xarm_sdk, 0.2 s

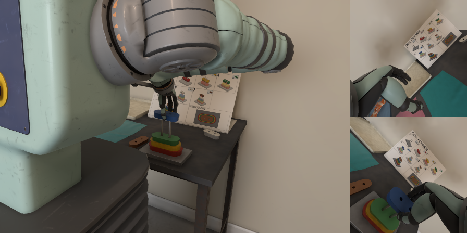R 418 -43 153, 5 0 -100, 100 0 5, 30, tips 13 18 104, 17 60 105, 3 60 106. L 450 303 331, 0 -1 -100, -100 0 0, 52, tips 13 -7 104, 18 -72 106, 4 -72 105. Base. Camera -226 -372 407, 85 40 -34, 44 -90 3
right.set_servo_cartesian([417.9, -43.3, 152.7, 177.4, -0.1, 89.9])
right.set_gripper_position(317)
right.move_thumb(12.9, 17.6, 104.5)
right.move_index(17.3, 60.2, 105.0)
right.move_middle(2.9, 60.4, 105.5)
left.set_servo_cartesian([450.2, 302.8, 330.7, 179.9, -0.4, -90.0])
left.set_gripper_position(551)
left.move_thumb(12.8, -6.9, 104.5)
left.move_index(17.7, -72.0, 105.8)
left.move_middle(3.7, -71.6, 105.4)
base.move(0.0, 0.0, 0.0)

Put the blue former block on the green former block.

right.set_servo_cartesian([417.1, -41.9, 151.3, 177.6, 0.4, 89.9])
right.set_gripper_position(158)
right.move_thumb(14.1, 32.9, 100.5)
right.move_index(17.1, 49.2, 102.2)
right.move_middle(3.5, 53.9, 103.3)
left.set_servo_cartesian([450.1, 302.9, 330.7, 179.9, -0.4, -90.0])
left.move_thumb(12.8, -6.6, 104.5)
left.move_index(17.7, -71.8, 105.8)
left.move_middle(3.8, -71.7, 105.4)
